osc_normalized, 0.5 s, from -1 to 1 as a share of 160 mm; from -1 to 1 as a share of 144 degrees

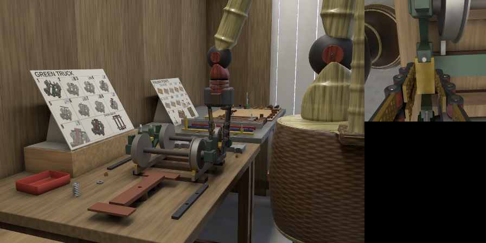R 372 -4 114, 0 0 -100, 100 0 0, 28. Base. Camera 62 1103 364, 37 -92 -16, -93 -37 -1

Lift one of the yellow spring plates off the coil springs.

[0.004, 0.000, 0.110, 0.000, 0.000, 0.000, 0.70, 0.000, 0.000, 0.000]
